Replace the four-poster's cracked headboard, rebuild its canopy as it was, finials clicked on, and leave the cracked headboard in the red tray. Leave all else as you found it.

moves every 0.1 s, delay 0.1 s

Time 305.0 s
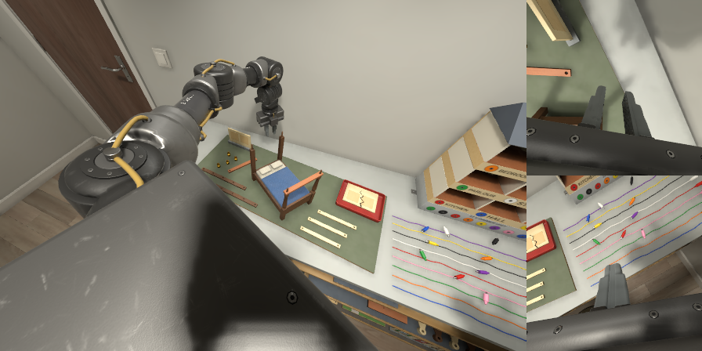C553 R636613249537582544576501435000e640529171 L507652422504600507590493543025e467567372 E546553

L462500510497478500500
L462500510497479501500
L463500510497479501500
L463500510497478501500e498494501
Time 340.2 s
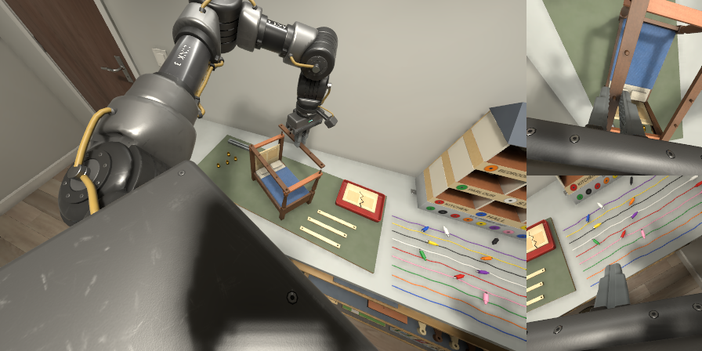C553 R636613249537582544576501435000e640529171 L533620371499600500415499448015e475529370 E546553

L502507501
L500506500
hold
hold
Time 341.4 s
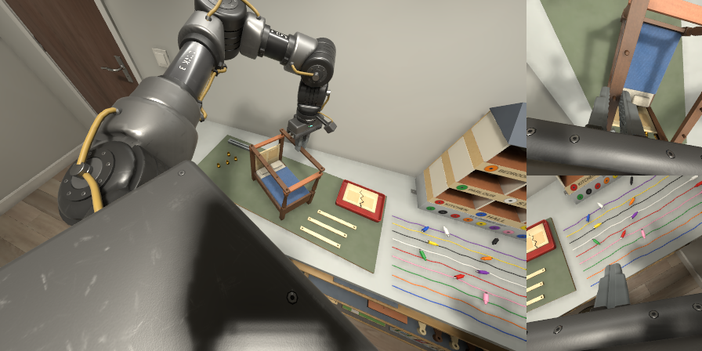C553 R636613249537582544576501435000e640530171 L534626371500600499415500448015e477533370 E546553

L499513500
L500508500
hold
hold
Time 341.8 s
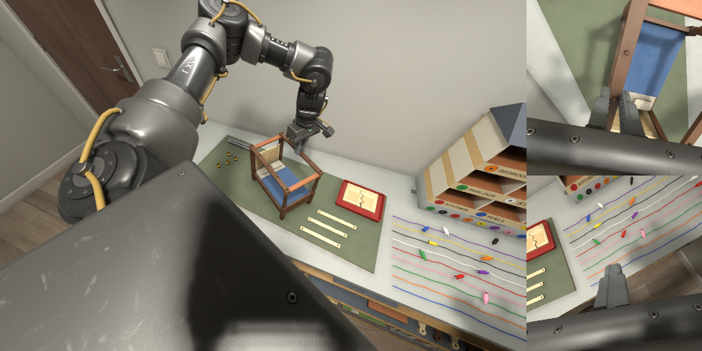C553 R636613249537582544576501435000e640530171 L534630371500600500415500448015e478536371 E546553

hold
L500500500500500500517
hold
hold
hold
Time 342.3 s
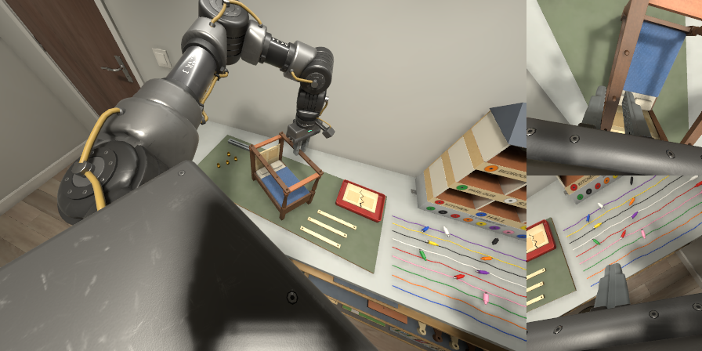C553 R636613249537582544576501435000e640530171 L534630371500600500415500448032e478536371 E546553

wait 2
L500496500
L500491500
L500484500
L501480497
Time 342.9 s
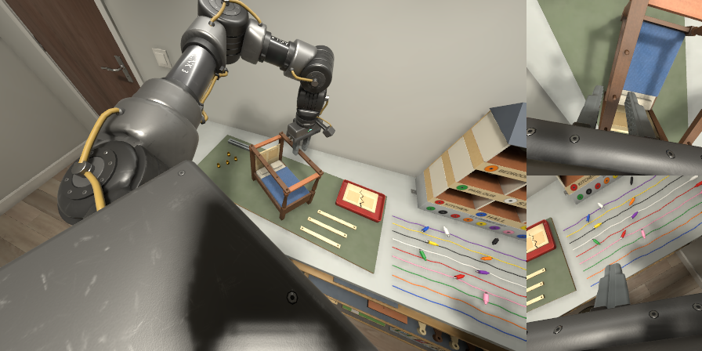C553 R636613249537582544576501435000e640529171 L534628371500600500415500448032e478535370 E546553

L507479486500497500500
L516483471500494500500
L524490458500491500500
L529496450500490501500e535495489
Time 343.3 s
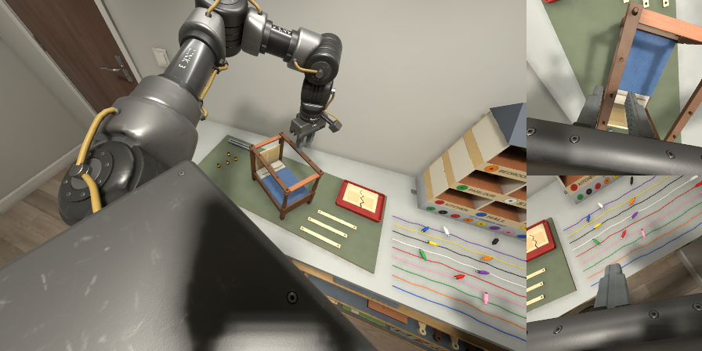C553 R636613249537582544576501435000e641530171 L537621366500600500417500444032e480531369 E546553

L531499446500489501500e541489484
L530502447500489500500e543490481
L527515452500489500500e540504484
L522531459499490500500e538521487
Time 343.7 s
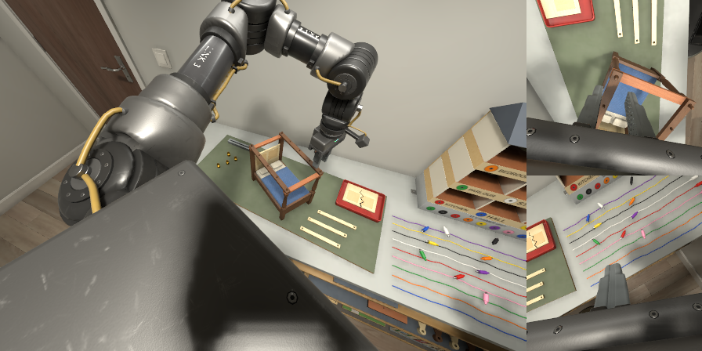C553 R636613249537582544576501435000e640529171 L548620347500600500425500433032e494528364 E546553

L518545467499490500500
L516551474500489499500
L514554476500489499500
L514554476500489500500
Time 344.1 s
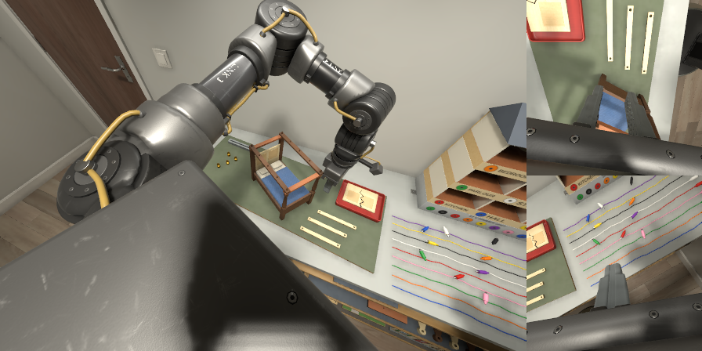C553 R636613249537582544576501435000e640530171 L556635333499600500436499424032e508538359 E546553

L513555476500490500500
L513555477500490500500
L512554478500491499500
L511551481500493499500
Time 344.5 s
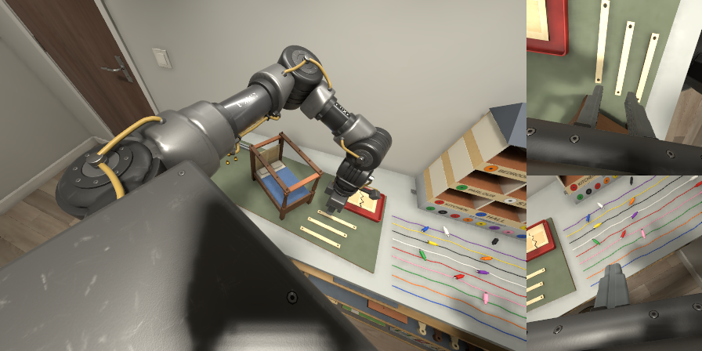C553 R636613249537582544576501435000e640530171 L561657324499600500447499415032e518556353 E546553

L508540486
L505527492
L502513496
hold
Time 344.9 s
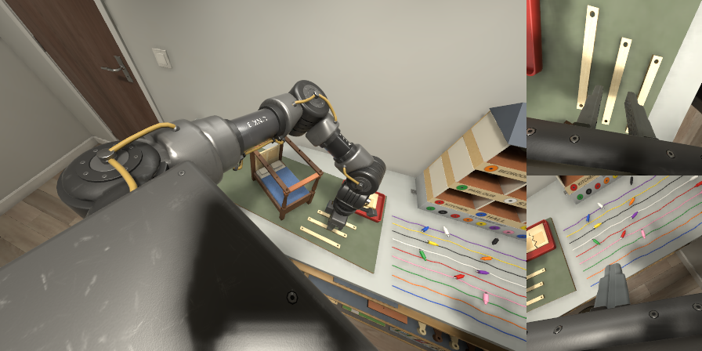C553 R636613249537582544576501435000e640530171 L564672318500600499452499412032e523569347 E546553

L499501500
hold
hold
L500508501500499500500
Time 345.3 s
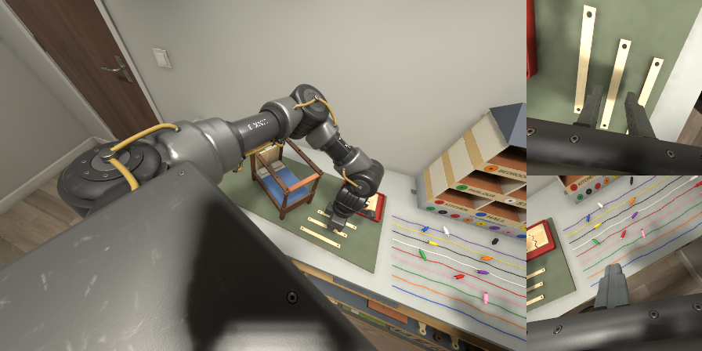C553 R636613249537582544576501435000e640530171 L565675318500600500452500412032e523570346 E546553

L500515501
L499520500
L500517500
L500511500
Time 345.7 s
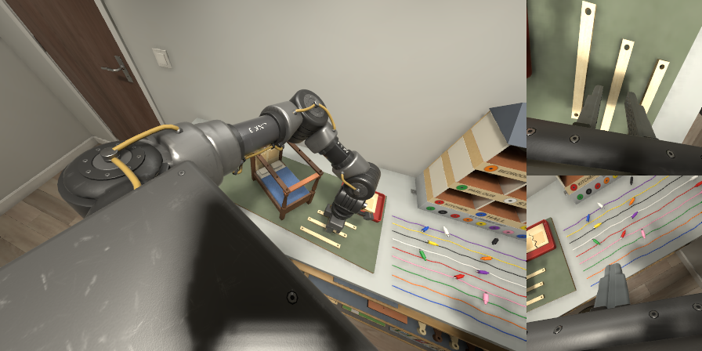C553 R636613249537582544576501435000e640530171 L564679318500600500453500412032e523574346 E546553

L501503500501500500500
L500500499
L500500499500500500468
L499500500
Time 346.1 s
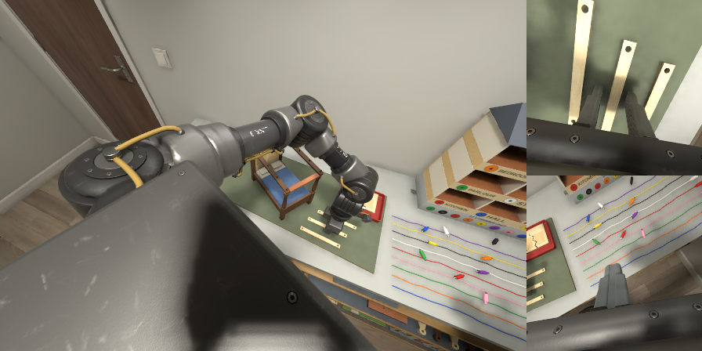C553 R636613249537582544576501435000e640530171 L565682318500600500453500412032e524576344 E546553

hold
hold
hold
hold
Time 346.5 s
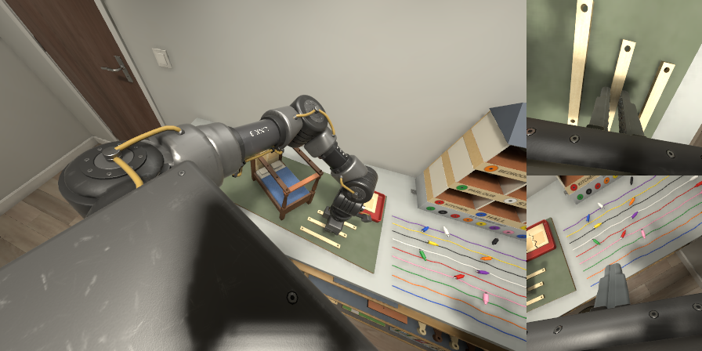C553 R636613249537582544576501435000e640530171 L564682318500600500453500412013e523576345 E546553

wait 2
L500497500
L500494500
L499485501500497500500
L497475503500493500500
L493461507500489500500
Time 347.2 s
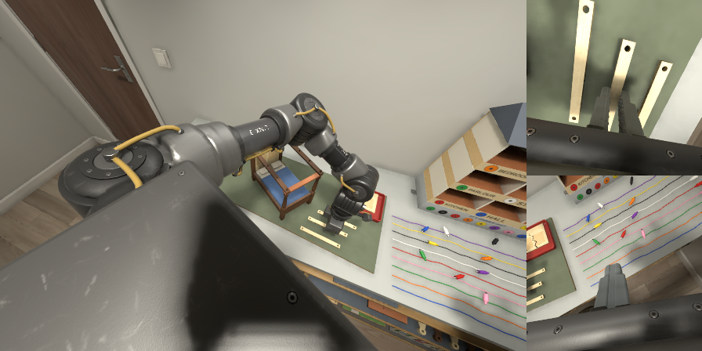C553 R636613249537582544576501435000e640530171 L564680318500600500454500411013e523574345 E546553

L489451511500486500500
L487444513500483500500
L487443513500483501500
L487442514500483501500
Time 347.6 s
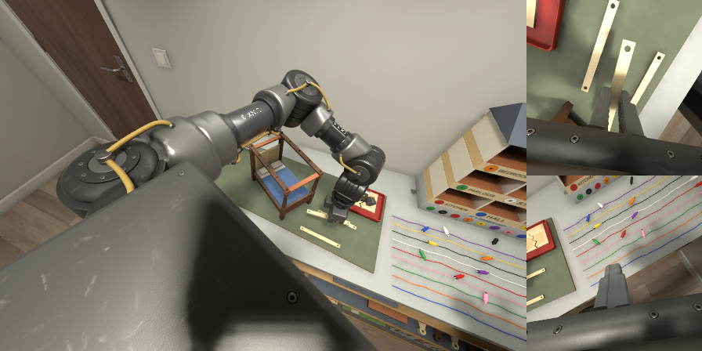C553 R636613249537582544576501435000e640530171 L561662322501600500470500405013e518563353 E546553

L487442514500483501500e482454514
L486442514500482501500e482447510
L485444514500482501500e481440506
L483445517499483501500e475448507
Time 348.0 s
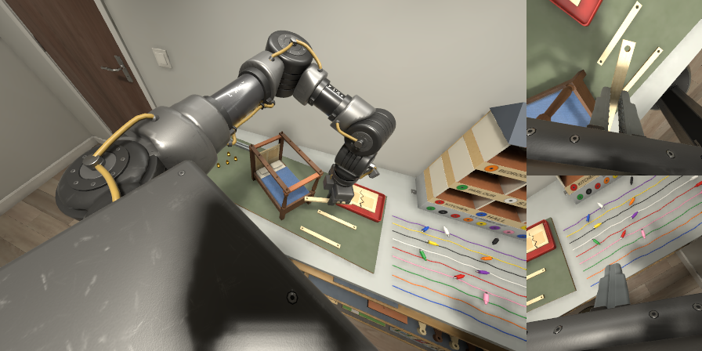C553 R636613249537582544576501435000e640529171 L556639327500600500493500400013e510545358 E546553

L480450521499483500500e468458509
L472465529500483500500
L464483537500483500500e454483516
L459494543500483501500e451488516
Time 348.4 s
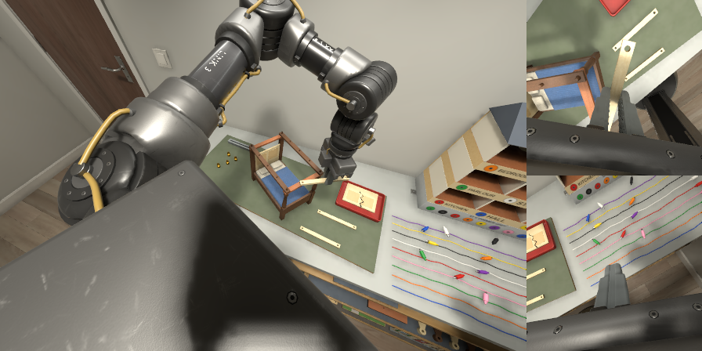C553 R636613249537582544576501435000e640530171 L548621335500600500516500401013e499529362 E546553

L459498544500483500500e449493515
L458500544500483500500e449500514
L459500542500483500500e450503512
L466500535500486500500
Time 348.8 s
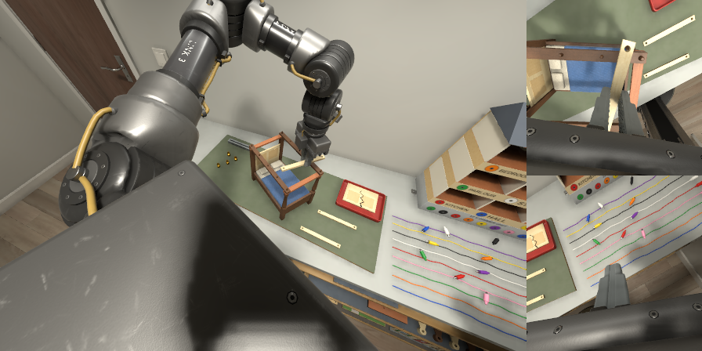C553 R636613249537582544576501435000e640529171 L532619351500600500538500408013e479526368 E546553

L474501527500490501500
L484503517500494501500
L492504510
L497506504501499500500
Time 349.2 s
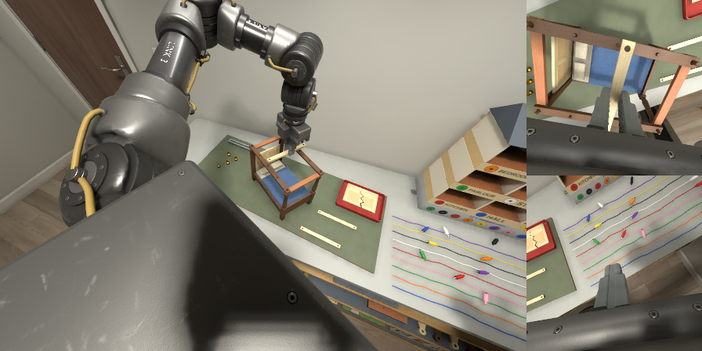C553 R636613249537582544576501435000e641530171 L522620362500600499552499414013e466528370 E546553

L499507501
L499506500
hold
hold
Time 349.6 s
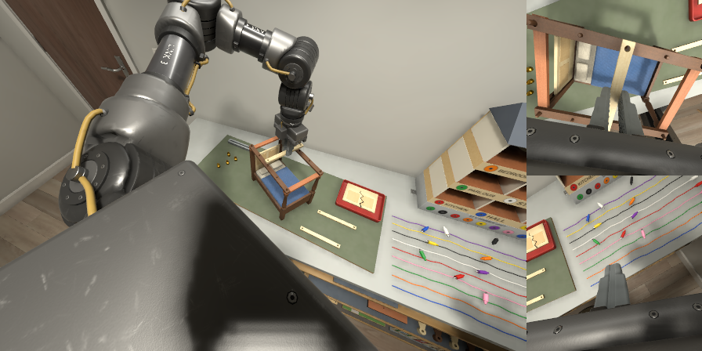C553 R636613249537582544576501435000e640530171 L520622364500600500553500415013e465529371 E546553

hold
L501503499
L500507498
L500510498
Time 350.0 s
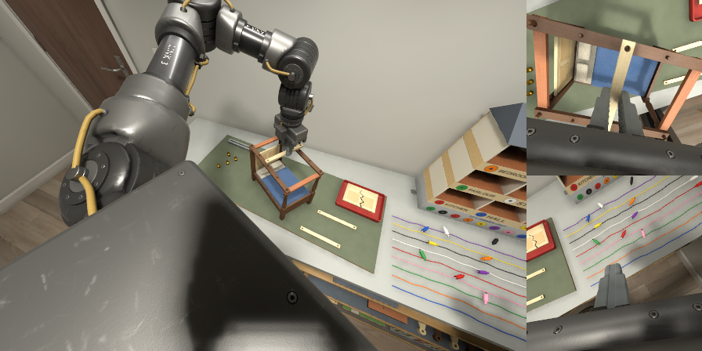C553 R636613249537582544576501435000e640530171 L521623364500600500553500415013e465530371 E546553

L500510499
L500509500
L500508500
L500505500
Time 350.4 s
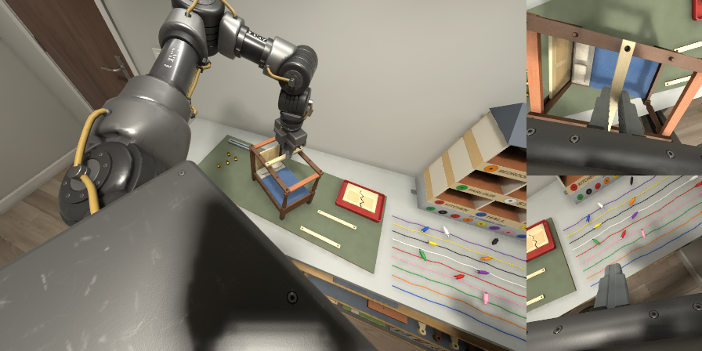C553 R636613249537582544576501435000e640530171 L521627363500600500553500415013e466532372 E546553

hold
hold
L500500500500500500517
hold
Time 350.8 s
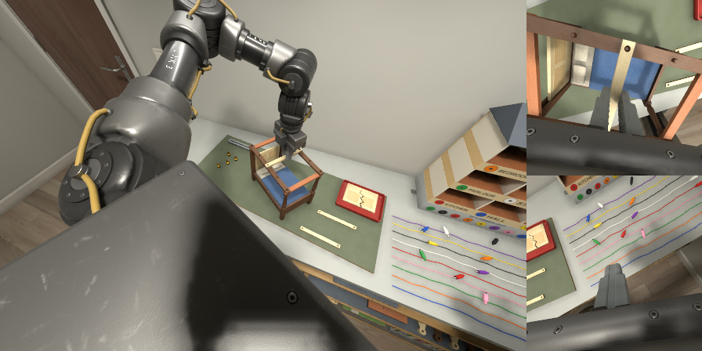C553 R636613249537582544576501435000e640530171 L521628363500600500553500415013e466533372 E546553

hold
hold
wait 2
L499491500
L501482498500501500500
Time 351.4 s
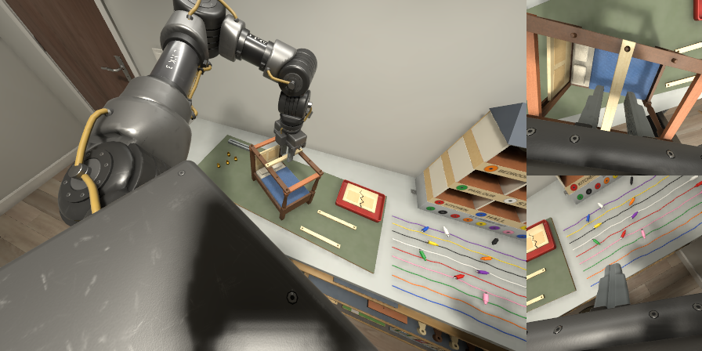C553 R636613249537582544576501435000e640530171 L521628363500600500553500415030e466533372 E546553

L508477487500506500500
L516479474500512500500e519482493
L524485461500516500500
L529490455500517500500
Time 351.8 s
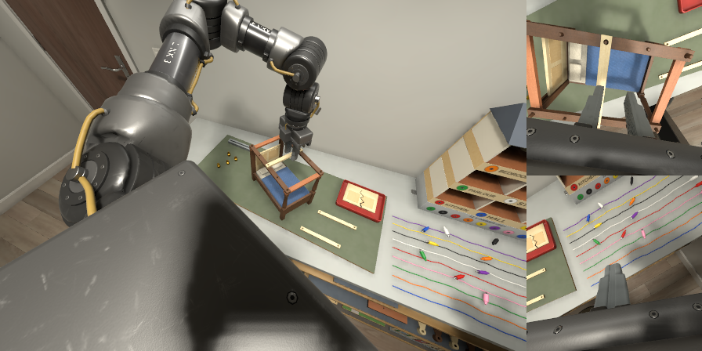C553 R636613249537582544576501435000e641529171 L525620357500600500544500410030e469528370 E546553

L531494451500518500500
L531497451499519500500
L529505453499519500500e548498484
L527515457500519500500
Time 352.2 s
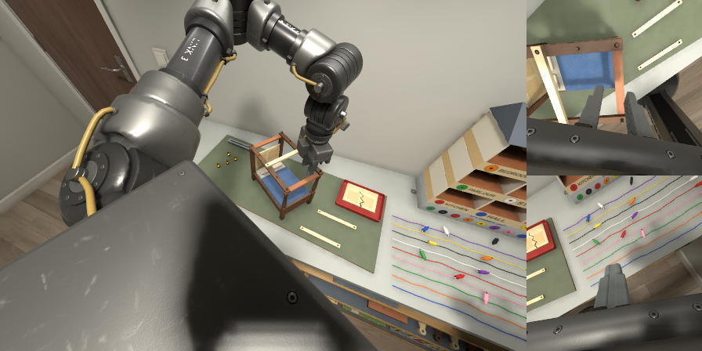C553 R636613249537582544576501435000e640529171 L535618341500600500524500403030e485524366 E546553

L523530463500519500500
L520541470500518500500
L516549475499518500500
L514551478500518499500
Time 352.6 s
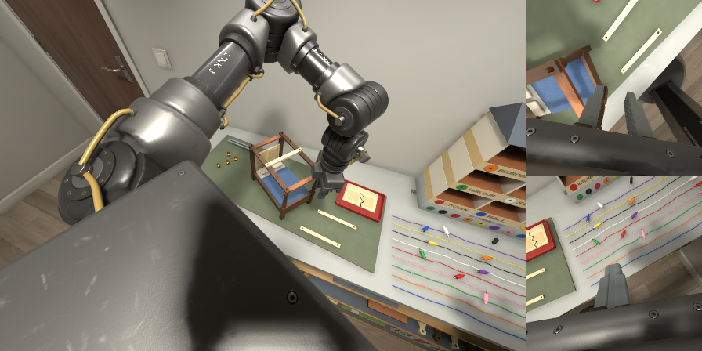C553 R636613249537582544576501435000e640529171 L545630325499600500496500400030e503530361 E546553

L513552479500519499500e530538487
L513552479500519499500e529538484
L513552479500518500500
L513551479500517500500
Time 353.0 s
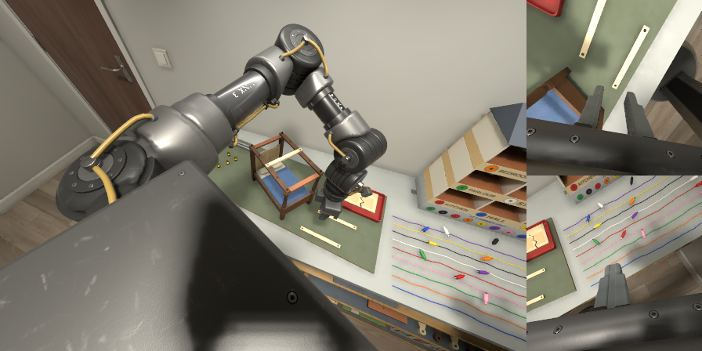C553 R636613249537582544576501435000e640530171 L550651317499600500471500404030e515545355 E546553

L513550480500515499500
L511547482500511499500
L507537488500506499500
L504525493
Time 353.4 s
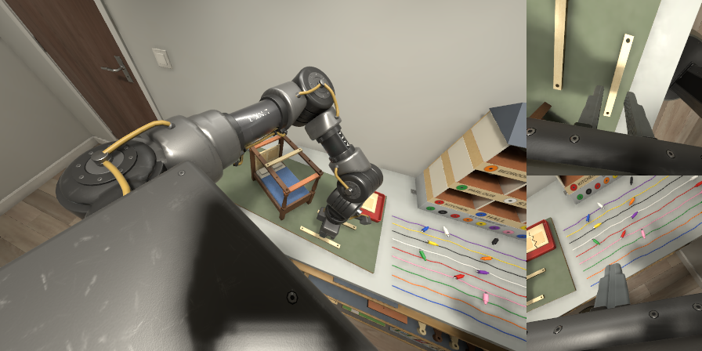C553 R636613249537582544576501435000e640530171 L555670309499600500454500411030e524561347 E546553

L502512498
L500505499500500500500
hold
hold
hold
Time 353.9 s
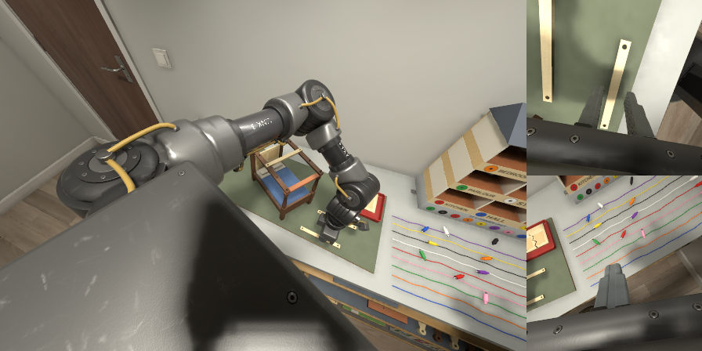C553 R636613249537582544576501435000e640530171 L556675308500600500453500412030e525567345 E546553

L500507500
L499515501
L499520500
L500517501
L500510500
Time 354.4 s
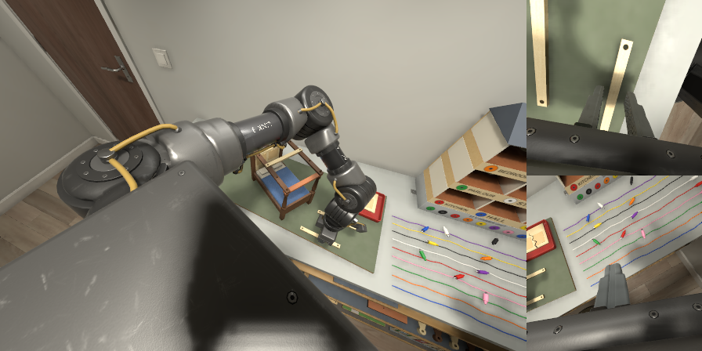C553 R636613249537582544576501435000e640530171 L556679308500600500453500412030e525570344 E546553

hold
hold
L500500500500500500470
hold
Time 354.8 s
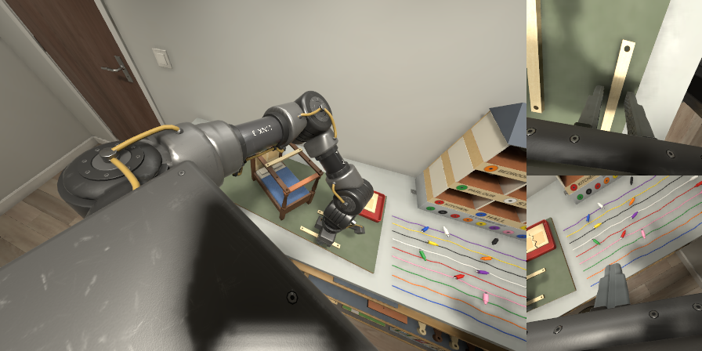C553 R636613249537582544576501435000e640530171 L556682308500600500453500412030e525572344 E546553

hold
hold
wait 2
L500497500
L500493500
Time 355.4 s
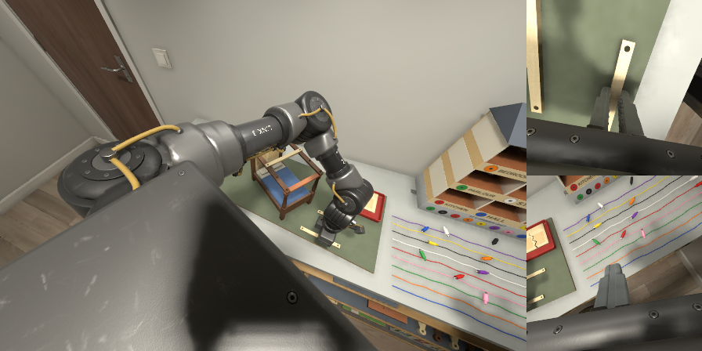C553 R636613249537582544576501435000e640530171 L556682308500600500453500412013e525573344 E546553

L499484502500497500500
L496474505500494500500e497478509
L493460510500490500500
L491449514500487500500
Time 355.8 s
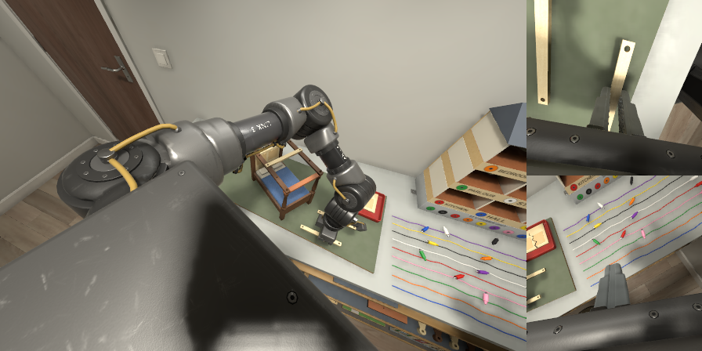C553 R636613249537582544576501435000e640530171 L555676309500600500456500410013e525568345 E546553

L489443517500485500500
L488442518500485500500
L488441519500484501500
L488441518500484501500e477453513
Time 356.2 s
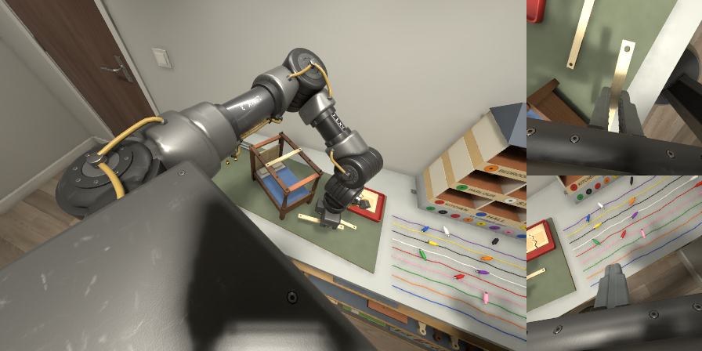C553 R636613249537582544576501435000e640530171 L551655315501600500473500404013e518552353 E546553

L488441518500484501500e474452512
L488441519500485501500e471454511
L486444523500485500500e466459511
L482449529500485500500e460461511
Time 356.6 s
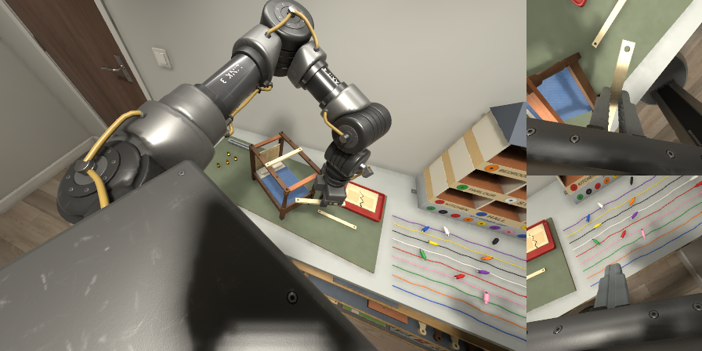C553 R636613249537582544576501435000e640529171 L547635321500600500492500400013e508534359 E546553

L476460537500485500500e453472514
L472471544500485501500e449482516
L469485549499484501500e448495517
L468496552500484500500e448502516
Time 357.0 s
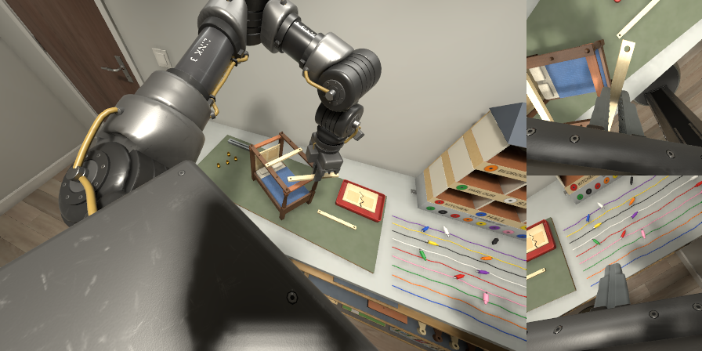C553 R636613249537582544576501435000e640530171 L539616335500600500514500401013e490523364 E546553

L467505553500485500500e451508514
L467508553501485500500
L467508552500485500500
L468508551501485500500
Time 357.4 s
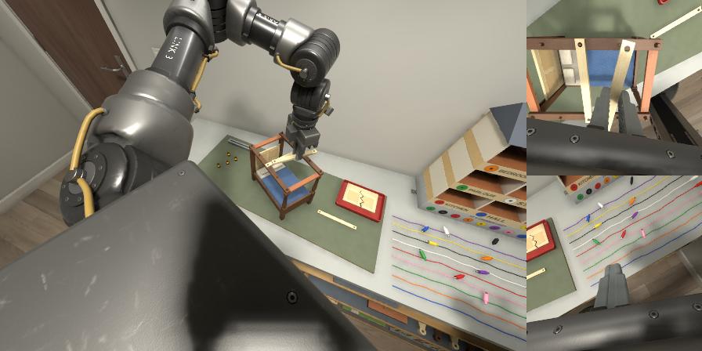C553 R636613249537582544576501435000e640530171 L526616355500600500535499406013e471525369 E546553

L473507544500487500500
L479506534501490501500
L487505522
L493506512501498500500
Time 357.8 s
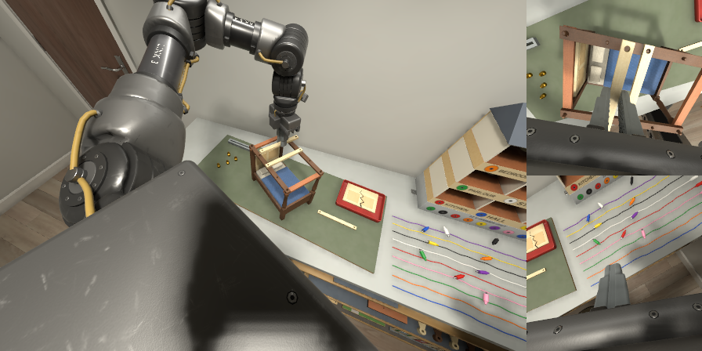C553 R636613249537582544576501435000e641530171 L515619372500600499551499414013e458529371 E546553

L497507505
L499508501500500500500
L500506500
hold
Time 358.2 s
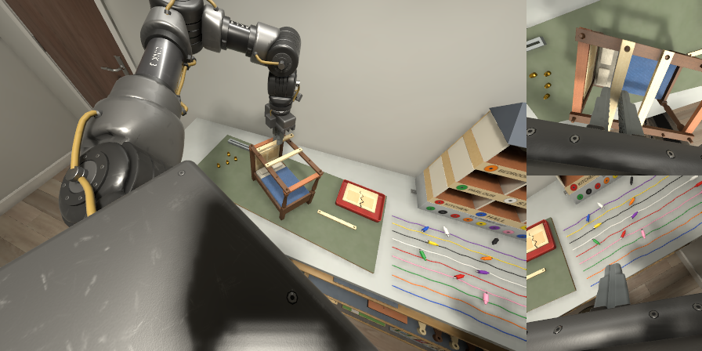C553 R636613249537582544576501435000e640530171 L513622376500600500552500415013e456531372 E546553

hold
hold
hold
hold
L499504499
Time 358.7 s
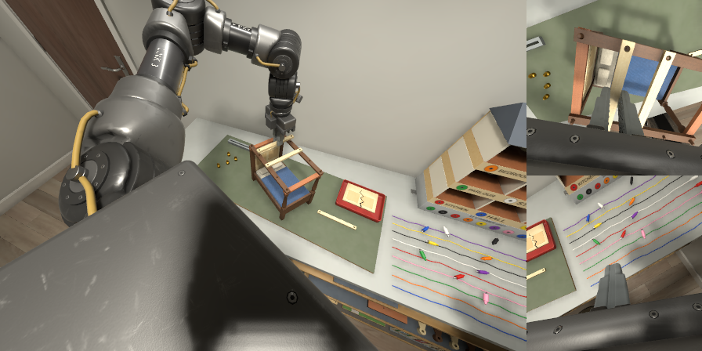C553 R636613249537582544576501435000e640530171 L513622376500600500552500415013e457532372 E546553

L499507499
L499510499
L500509500e502501500
L500510500
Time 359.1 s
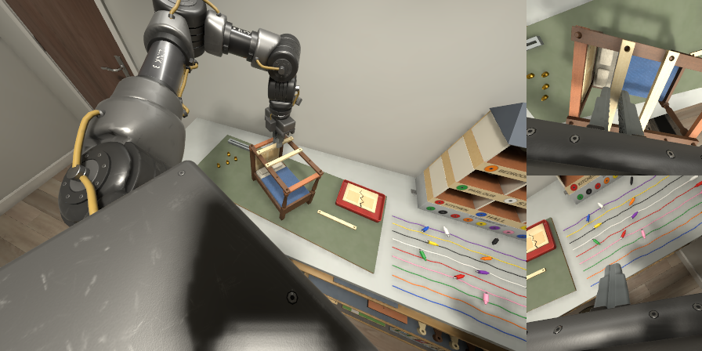C553 R636613249537582544576501435000e640530171 L513625376500600500552500415013e457533372 E546553

L500508500
L500505499
hold
L499501500
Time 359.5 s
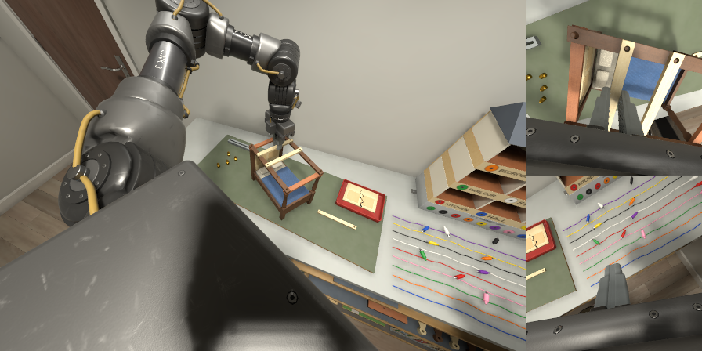C553 R636613249537582544576501435000e640529171 L513627376500600500552500415013e458533372 E546553

hold
hold
L499501500500500500517
hold
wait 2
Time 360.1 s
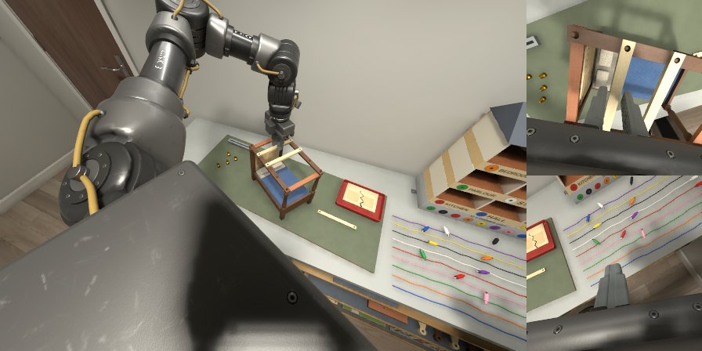C553 R636613249537582544576501435000e640529171 L513628376500600500552500415028e457533372 E546553

hold
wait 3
L500490500
L502482498500501500500
L513479490500505500500
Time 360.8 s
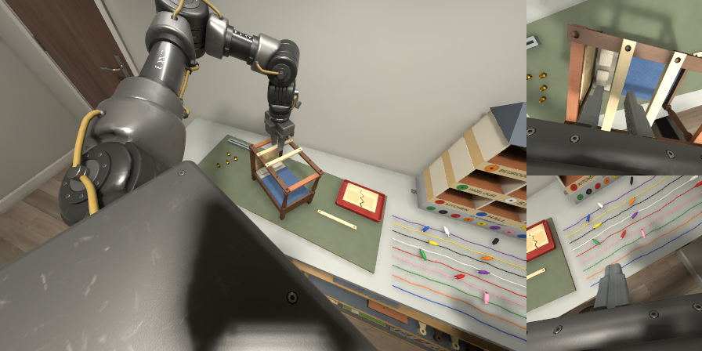C553 R636613249537582544576501435000e640529171 L513627375500600500552500415030e457533372 E546553

L525482480500510500500
L537489470500514500500
L543496466500516500500
L547500463500517500500e551494492
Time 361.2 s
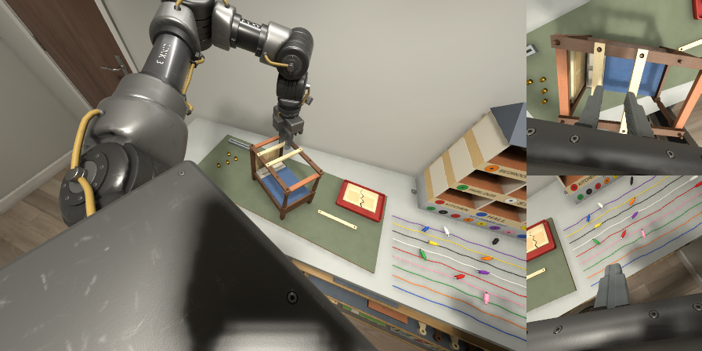C553 R636613249537582544576501435000e641529171 L521620369500600500543500410030e464529371 E546553

L546500463500517500500e552494489
L546500462500516500500e552494486
L545501462500516500500
L546505463500516500500
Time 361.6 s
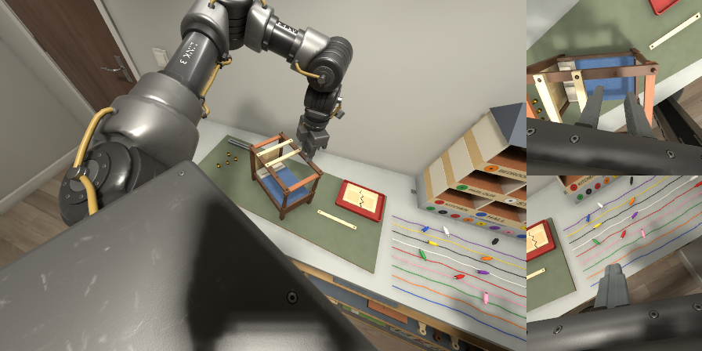C553 R636613249537582544576501435000e640530171 L538620355500600500521500402030e484527367 E546553

L545510465500517499500
L542521467499517499500
L537530470499516499500
L530540476500516500500
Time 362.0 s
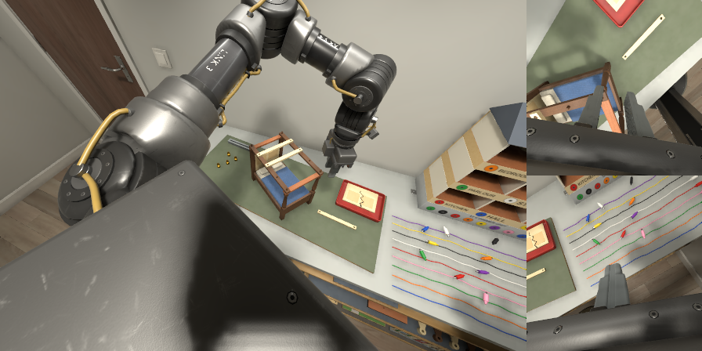C553 R636613249537582544576501435000e640529171 L554623343500600500502500400030e503529360 E546553

L525547480500516500500
L521552484500517500500e530532483
L518553486500516499500
L517554487501517499500
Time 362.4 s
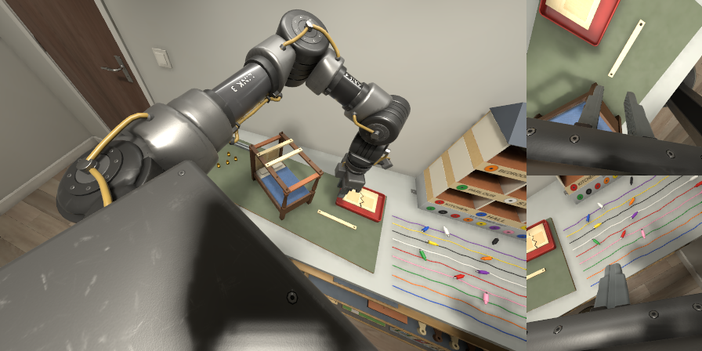C553 R636613249537582544576501435000e640529171 L567641333499600500478499403030e518541353 E546553

L516554487501516499500
L515554487500514499500
L514551489500510499500
L510539493
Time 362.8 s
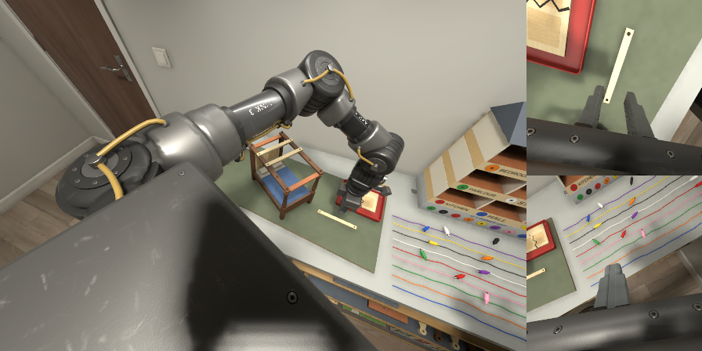C553 R636613249537582544576501435000e640529171 L573662328500600500457500410030e527555345 E546553

L505527496500502500500
L502513499
hold
hold
